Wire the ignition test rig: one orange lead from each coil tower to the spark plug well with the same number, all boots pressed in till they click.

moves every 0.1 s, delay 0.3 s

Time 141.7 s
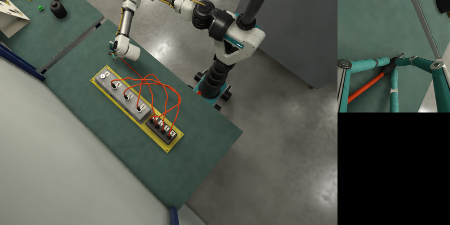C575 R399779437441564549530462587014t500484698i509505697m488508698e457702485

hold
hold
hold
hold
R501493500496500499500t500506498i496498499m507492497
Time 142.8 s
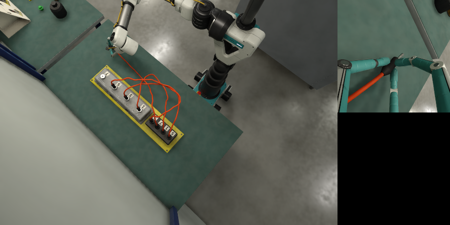C575 R399770436443569544531468590012t500485698i507504696m488507699e459701489

R500468487477507492500e510504513
R500470484477507491500e507504509
R500472482478507491500m517485491e504502505
R500474480478508491500e501501501
R500476477478508490500
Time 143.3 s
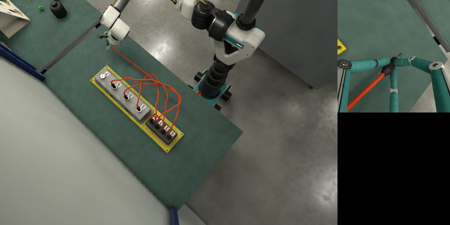C575 R399760432454585526537492593011t500485698i506504697m488507699e465701496

R500477474478508489500
R499479473479508489500
R499480471479508489500i489494495m517484491
R500482469479508488500
R499483468480508487500
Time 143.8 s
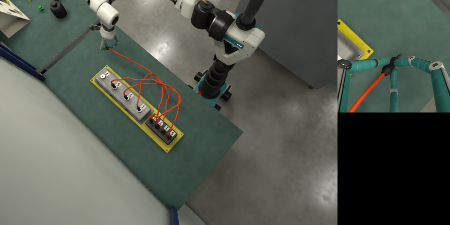C575 R400751421468595503547513587011t500485698i506504697m488507699e465701496

R499484467480508487500
R498485467480508486500
R498486466480509486500
R496488467481509486500
R495489466482508485500t499515495i490495496m517483491
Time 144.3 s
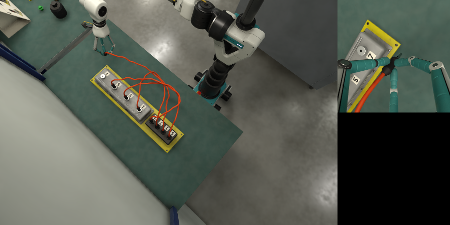C575 R400745407484596479560527576011t500485698i506504697m488507699e462700493

R491492466482507485500
R487496466483507486500
R483506469486506488500
R481514474488505490500
R485521482492504493500t499515495i491496496m518482490
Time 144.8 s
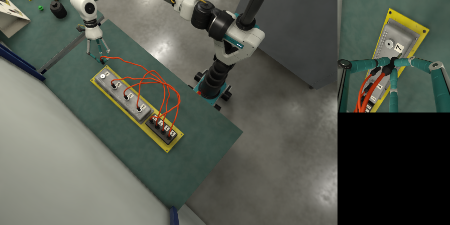C575 R398741392500590456573530561011t500485698i506504697m488507699e458699487

R491522489495502496500
R497516495
hold
hold
hold
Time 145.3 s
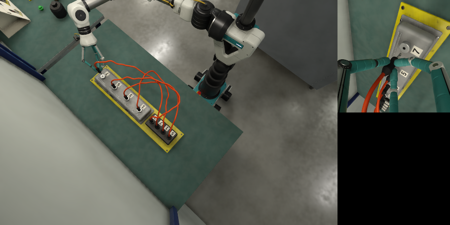C575 R392747383507583445580528553011t500485698i507504697m488507699e455699481

hold
R503501499502501502500t499516495i492496497m518481490
R504504498505501504500
R503505498
R503506499
R502506500
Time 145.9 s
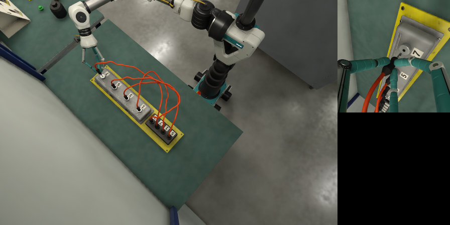C575 R392749382507583445580529553011t500485698i507504697m488507699e455700481

R502507500
R502507500t499516494i493497497m518480489
R502508500
hold
hold
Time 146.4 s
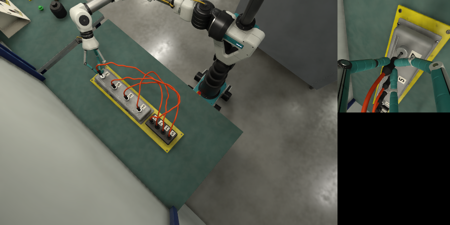C575 R392752382504585448580529553011t500485698i507504697m488507699e455700481

R502500500
hold
hold
R501504500
R501509500
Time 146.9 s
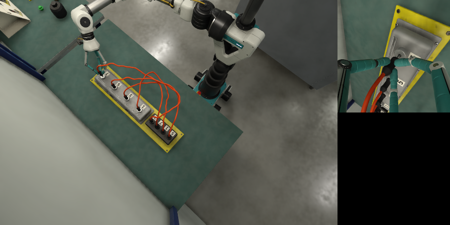C575 R392754382504585448580529553011t500486698i507504697m488507698e455700482

R502513500
R502516499t499518494i490496497m521478488
R502519499t499521492i487494495m524477486
R502520499t499523491i485493494m527476484
R502523498t499523492i486493495m525477486
R501525498t500522493i480488491m528486488
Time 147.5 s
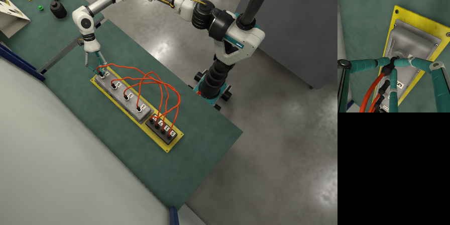C575 R392757382503585448580529553011t500485698i506503696m488506698e455701482

R501520498
hold
hold
hold
R502505498501500500500
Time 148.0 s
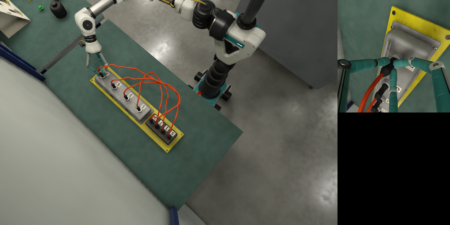C575 R392760382503584447580530552010t500485698i505503695m488506698e455701482

R502497500500500500500t500516494i486492494m521489491
R502495500t500506498i495497498m507496498
Rt500499500i500500499m499500500
R502496500i501500499m499500500
Rt500498500i501501500m499500500
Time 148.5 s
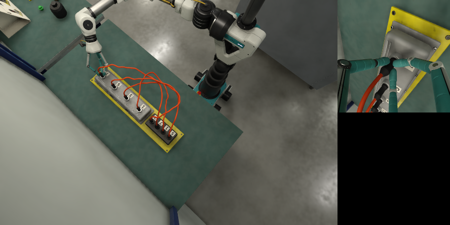C575 R392760382503584446580531552010t500485698i505502695m488506698e456701483

Rt500498500i502501500m499500500
Rt500495500i506504501m495502500
Rt500495501i510506503m494503501
Ri510506503m495504500
Ri508504503m498502501
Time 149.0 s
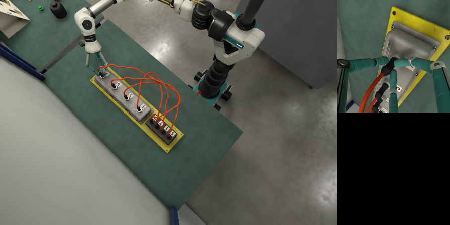C575 R392760382503584446580530552015t500482698i506503695m485508699e456701483

R502497501t500497500i507504501m498503500
R502491506t500492500i510506501m493505500
R503482512500501500500t500487501i512507501m489507500
R505471520m491505500
R508462527499501500500t500495500i505503500
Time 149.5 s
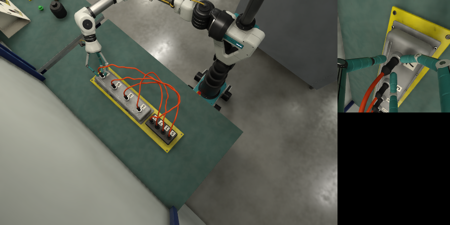C575 R392760382503584446580530552034t500476699i519511699m479512699e456701483

R512454535498501500500
R518451541498502500500
R524450544497502500500
R528451546496503500500
R532454547496503500500
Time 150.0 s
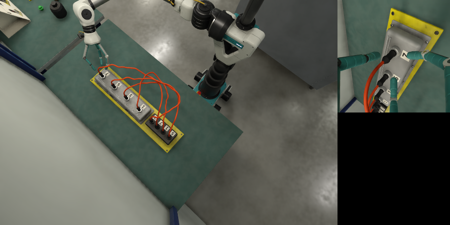C575 R394749390502584446580531551059t500464699i531518699m469518699e459700489

R535456546495503500500
R536461544495503500500
R534466540496503499500
R530472533496503499500e519524516
R524478526497502499500e512527508
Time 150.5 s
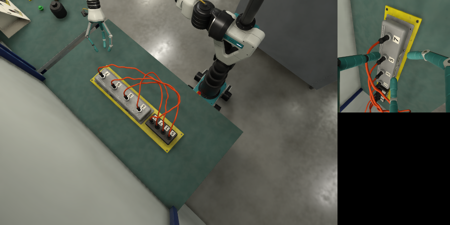C575 R404730408499581441582534546060t500464699i531518699m469518699e472701503

R516486516
R509492509
hold
R503498501500500500500
hold
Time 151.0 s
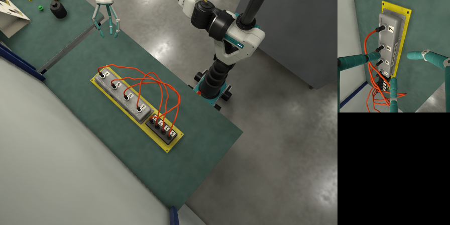C575 R415719421497578437584536540060t500464699i531518699m469518699e481707511

hold
hold
hold
hold
hold
